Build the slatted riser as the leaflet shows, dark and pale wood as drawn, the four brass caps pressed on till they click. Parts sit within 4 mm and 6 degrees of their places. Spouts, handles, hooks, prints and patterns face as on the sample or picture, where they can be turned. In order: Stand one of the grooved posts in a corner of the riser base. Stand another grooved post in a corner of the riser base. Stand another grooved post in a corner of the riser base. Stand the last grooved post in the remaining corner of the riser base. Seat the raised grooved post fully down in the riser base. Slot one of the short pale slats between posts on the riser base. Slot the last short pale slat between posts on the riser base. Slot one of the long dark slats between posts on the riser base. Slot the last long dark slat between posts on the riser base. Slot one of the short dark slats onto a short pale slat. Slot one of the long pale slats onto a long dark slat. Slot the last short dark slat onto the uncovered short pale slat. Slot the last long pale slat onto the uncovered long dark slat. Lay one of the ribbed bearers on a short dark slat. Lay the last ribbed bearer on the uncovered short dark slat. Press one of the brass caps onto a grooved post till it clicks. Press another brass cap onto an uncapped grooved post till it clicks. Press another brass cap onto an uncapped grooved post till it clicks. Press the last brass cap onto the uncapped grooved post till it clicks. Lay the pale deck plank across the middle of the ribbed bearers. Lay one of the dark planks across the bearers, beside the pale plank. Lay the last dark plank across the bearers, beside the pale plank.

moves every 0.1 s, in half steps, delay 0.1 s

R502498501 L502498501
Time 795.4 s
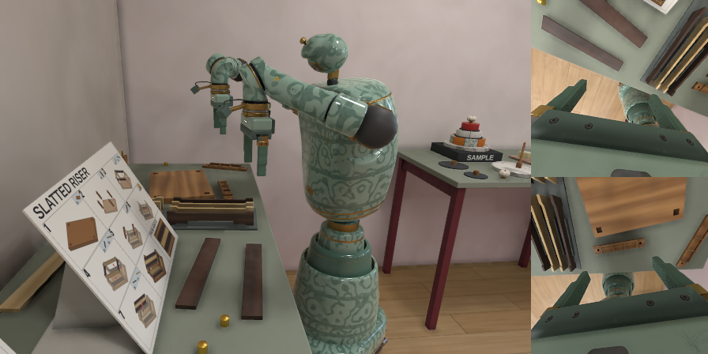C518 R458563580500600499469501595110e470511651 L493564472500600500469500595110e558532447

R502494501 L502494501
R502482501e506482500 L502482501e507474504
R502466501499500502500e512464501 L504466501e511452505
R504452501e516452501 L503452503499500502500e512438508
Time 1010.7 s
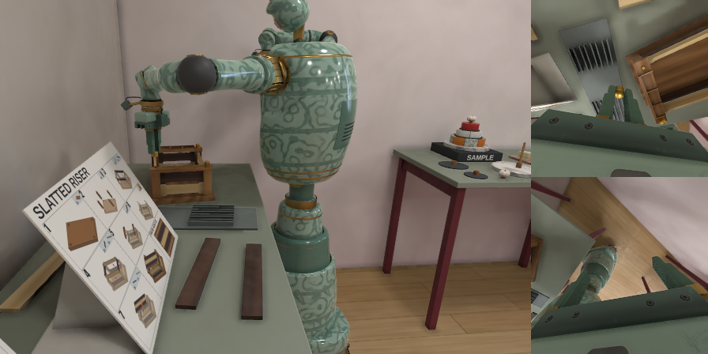C518 R501532712500600499550501587110e573476719 L411573537499600501538500592016e456510479

B504494484
hold
hold
hold
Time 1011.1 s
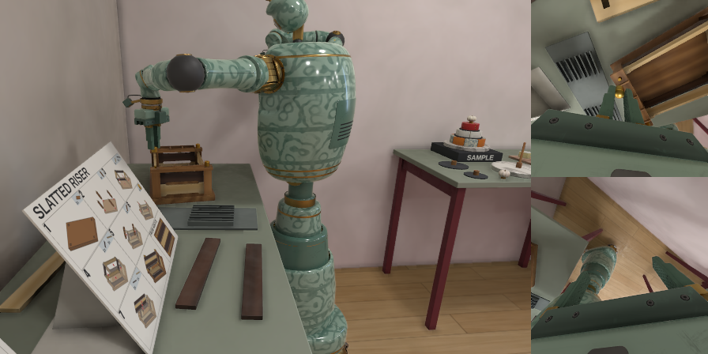C518 R508532718500600499555501584110e580476721 L408573548499600501544500590016e450510487

hold
hold
hold
hold
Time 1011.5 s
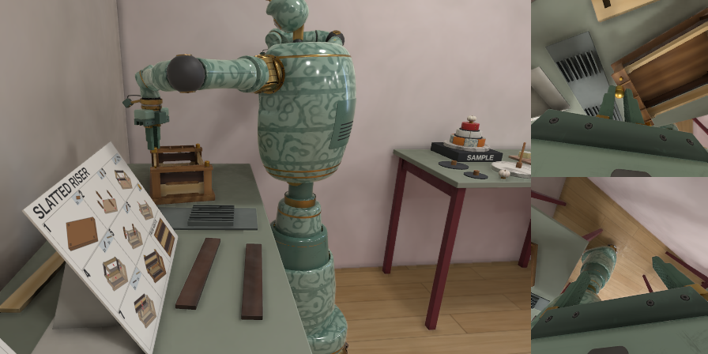C518 R508532717500600499554501584110e580476720 L408573547499600501543499590016e450510487

hold
hold
L500506502
L500512502500502498500
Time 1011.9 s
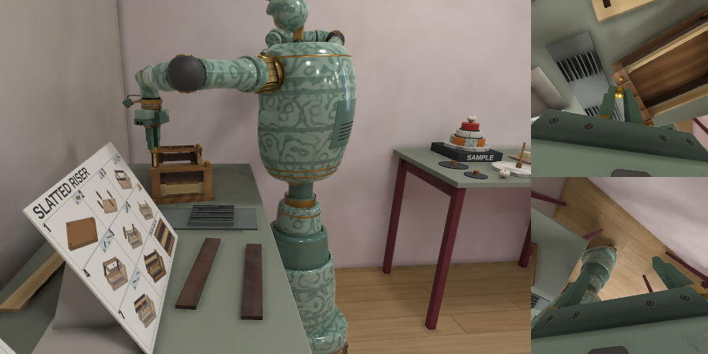C518 R508532717500600499554501584110e580476720 L408573547499600501543499590016e450510487

L500516502
L498514504500502500500
hold
L500502502
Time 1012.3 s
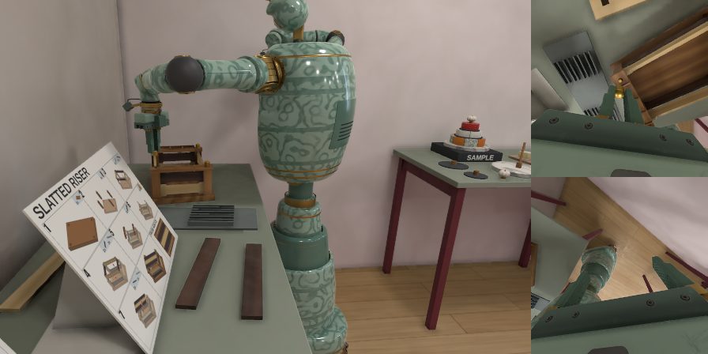C518 R508532717500600499554501584110e580476720 L408576548500600501545499590016e449511488

hold
hold
hold
L500512500
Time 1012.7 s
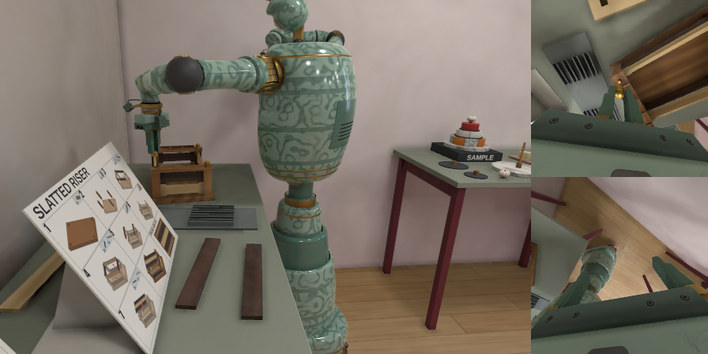C518 R508532717500600499554501584110e580476720 L408576548500600501545499589016e449511488

L498526500
L498536500
L500536500
L502528500
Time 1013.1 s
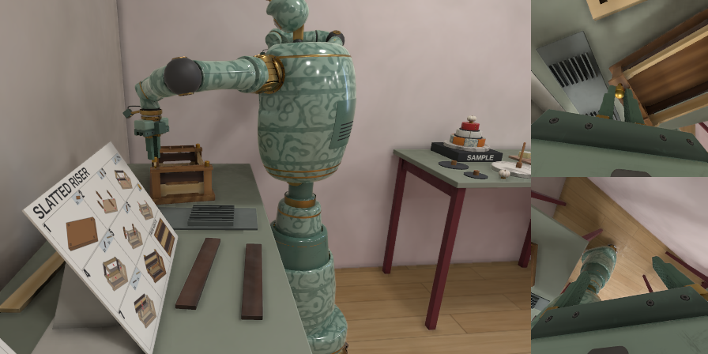C518 R508532717500600499554501584110e580476720 L407582548500600501545499589016e448512489

L502520500
L500512500
L500506500
L500502500
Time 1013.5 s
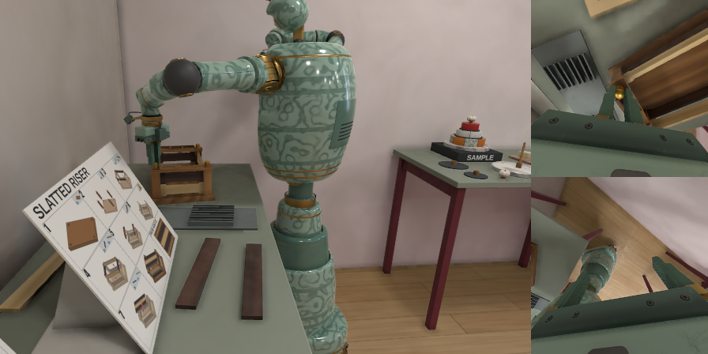C518 R508532717500600499554501584110e580476720 L408587548500600501545499589016e447513489

hold
hold
hold
L500500500500500500514
hold
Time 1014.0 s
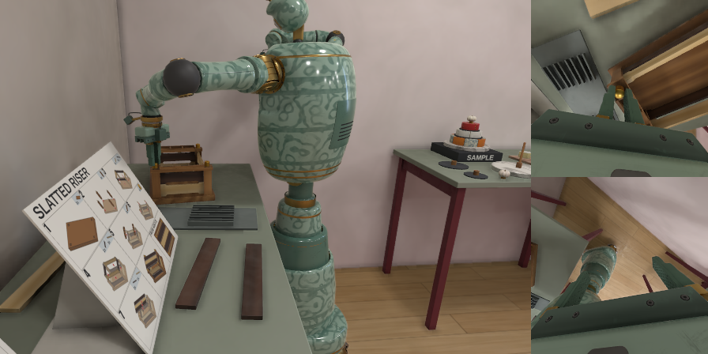C518 R508532717500600499554501584110e580476720 L408587548500600501545499589021e447513489

hold
hold
L502494498
L502488498
L502484500
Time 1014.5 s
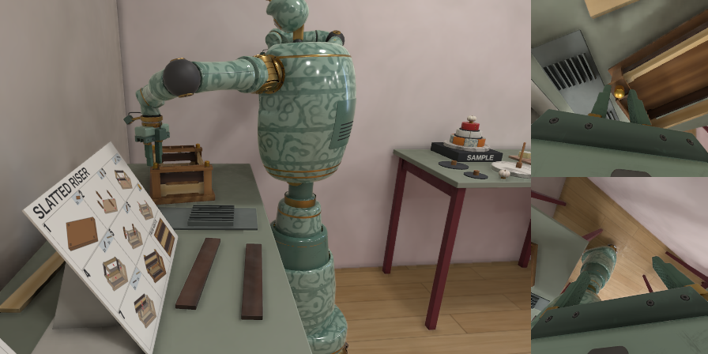C518 R508532717500600499554501584110e580476720 L408586548500600501545499589030e447513489

L502484500
L502488500
L500492500
L500496500500500500470
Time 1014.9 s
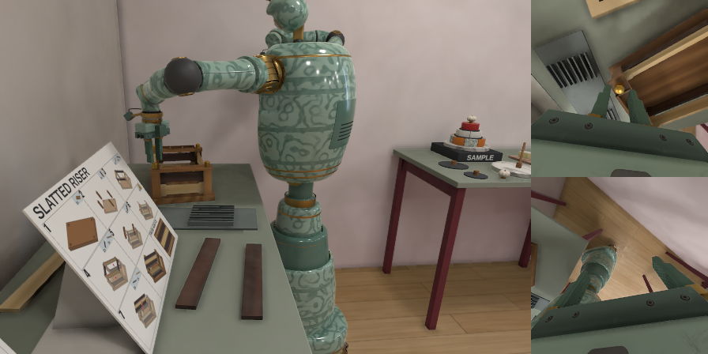C518 R508532717500600499554501584110e580476720 L408583548500600501545499589030e448512489

hold
L500506500
L500516500
L500522500
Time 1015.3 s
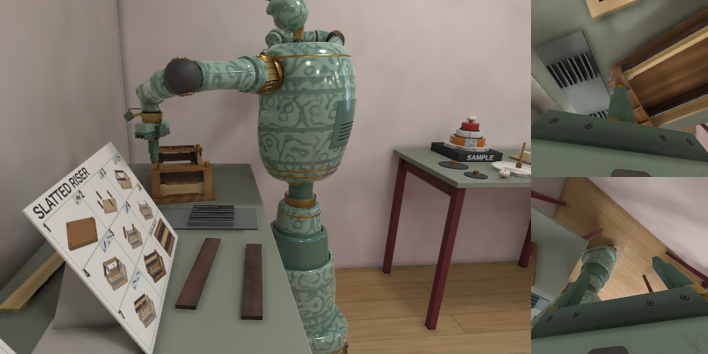C518 R508532717500600499554501584110e580476720 L408584548500600501545499589000e447512489

L502524498
L502528498
L500532498
L500534498
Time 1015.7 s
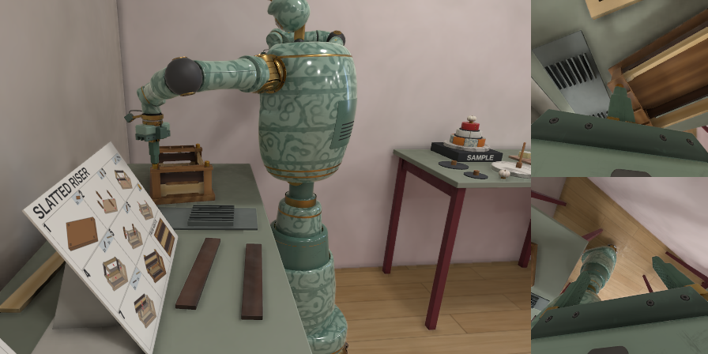C518 R509532717499600499554501584110e580476720 L408585548499600501545500590000e447512489

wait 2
L500518498
L500500496500502498500
L495466488498506498500
L491436477494510498500
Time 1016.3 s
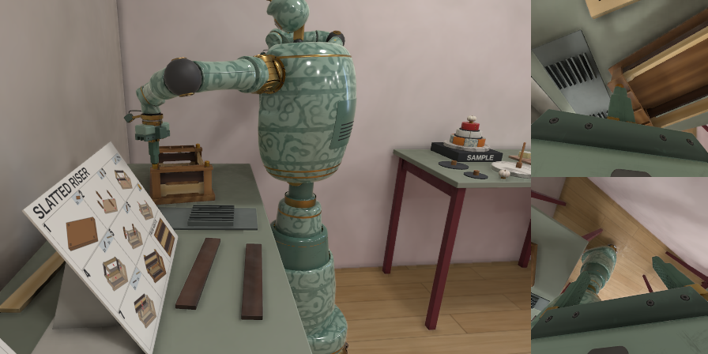C518 R508532717500600499554501584110e580476721 L408585548500600501545499589000e447512489

L485454455490520495500
L476496433485528491540
L469520422483532489540
L467526420483534489540
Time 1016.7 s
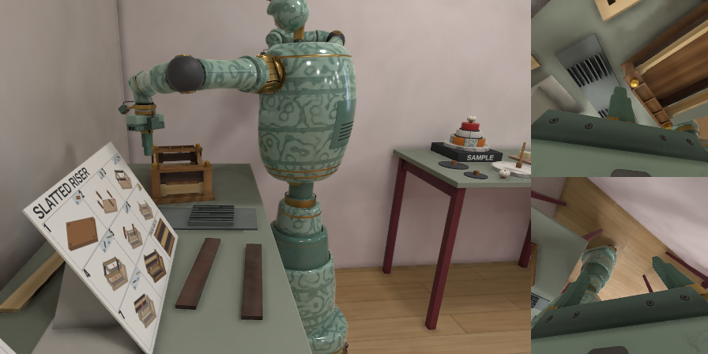C518 R508532717500600499554501584110e580476720 L404578539503600494557503582006e449511488

L469528422483534489531
L472526424483534491500
L469528422483534491500
L467528422483534491500
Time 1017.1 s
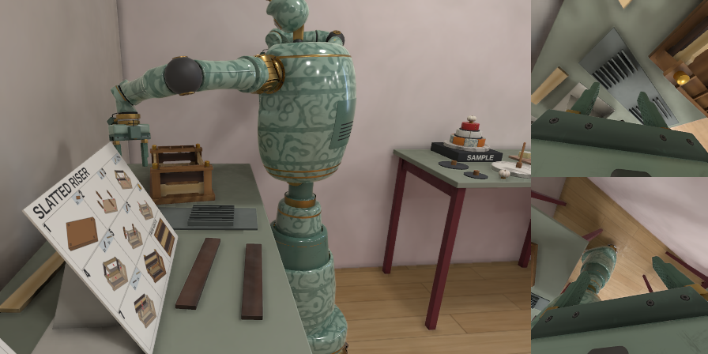C518 R508532717500600499554501584110e580476720 L398583522508598481576506565067e448512488

L467526422483534491500
L467526422481534491500
L467526422481534491500
L467528422483534491500
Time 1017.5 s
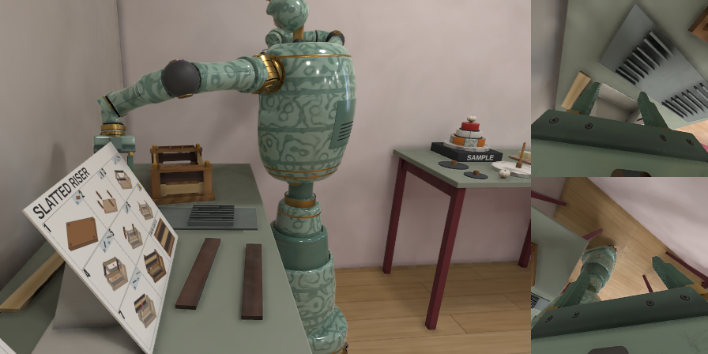C518 R508532717500600499554501584110e580476720 L391589506509594467590506543067e446514490

L465526422483534491500
L465526422483534491500
L467530420486532493500
L469536414488528495500
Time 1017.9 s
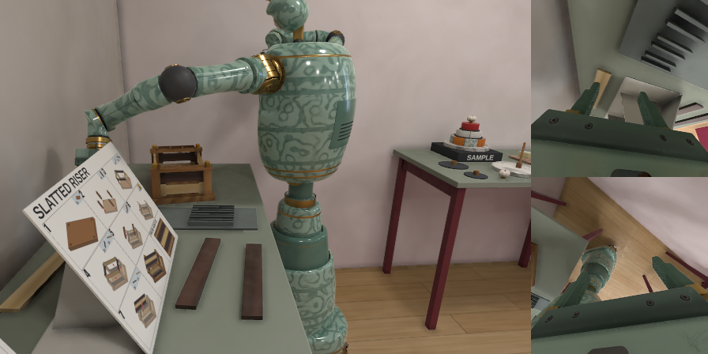C518 R508532717500600499554501584110e580476720 L383595489506589454598503519067e443517493

L475540417490518497500
L480538425494510498500e483520519
L485532443
L490522461
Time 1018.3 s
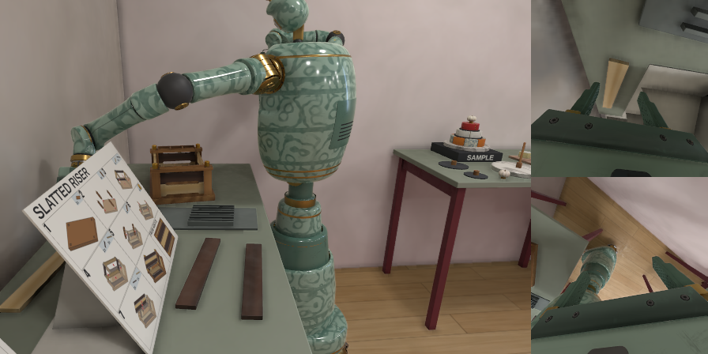C518 R508532717500600499554501584110e580476720 L378604471503585448600499505067e440522496

L497514478
L497504490
hold
L500500500
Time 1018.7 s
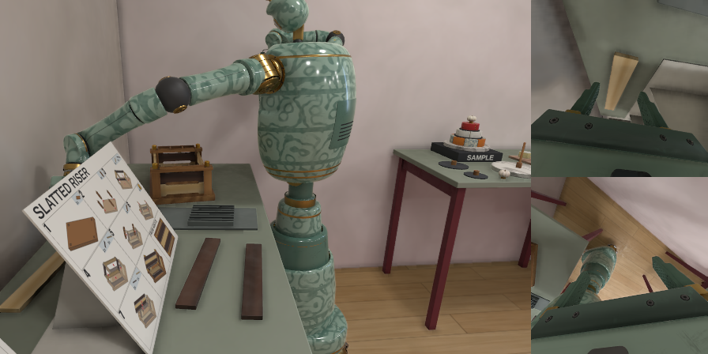C518 R508532717500600499554501584110e580476720 L376607466502585448600500504067e438524498

hold
hold
L500512496
L500526492
L499538486
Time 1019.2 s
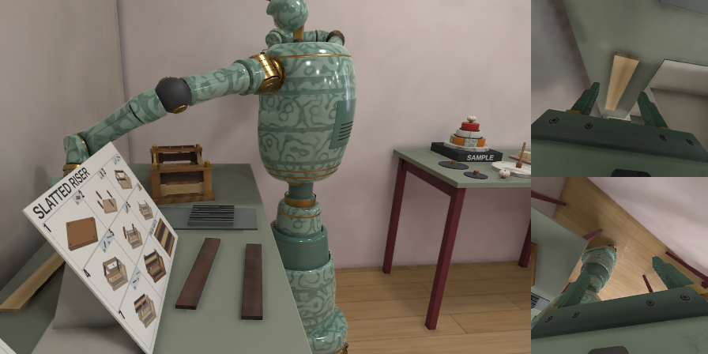C518 R508532717500600499554501584110e580476720 L376608465502585448600500504067e438525498

L499544484
L499538490
L502528494500502502500
L502516498
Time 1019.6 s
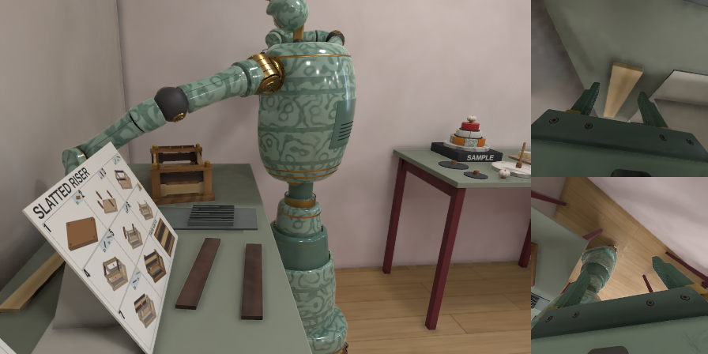C518 R508532717500600499554501584110e580476720 L376617463502585448600500504067e436532503

L500508500500500500500
hold
L500500500
hold
